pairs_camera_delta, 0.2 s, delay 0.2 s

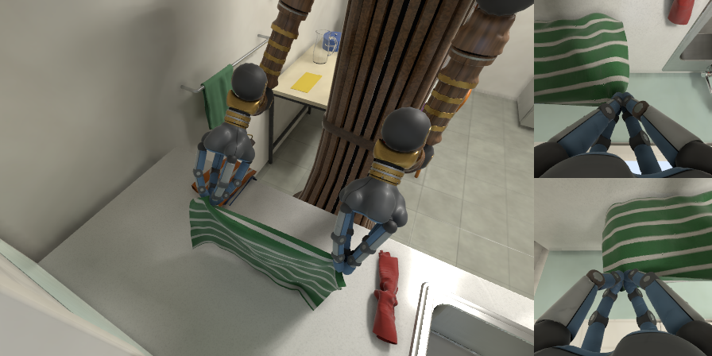R -134 43 661, -33 93 16, 36 28 -89, 2, tips 0 -10 179, 11 2 181, 2 12 181, -12 -2 180. L 163 171 550, -33 93 17, 87 24 43, 3, tips 0 8 183, 9 -1 183, -1 -14 183, -8 -2 183. Camera 1701, 0 -67 -75

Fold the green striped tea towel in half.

R: position x=-1 y=-30 z=-32 rotation rx=+0.0 ry=+0.0 rz=+0.1 grip=-2 thumb thumb_x=+0 thumb_y=+16 thumb_z=-10 index index_x=-28 index_y=-2 index_z=-18 middle middle_x=-1 middle_y=-27 middle_z=-17 ring ring_x=+25 ring_y=+3 ring_z=-15 | L: position x=+0 y=-29 z=-33 grip=-3 thumb thumb_x=+0 thumb_y=-23 thumb_z=-13 index index_x=-32 index_y=+1 index_z=-18 middle middle_x=+1 middle_y=+32 middle_z=-20 ring ring_x=+31 ring_y=+2 ring_z=-18
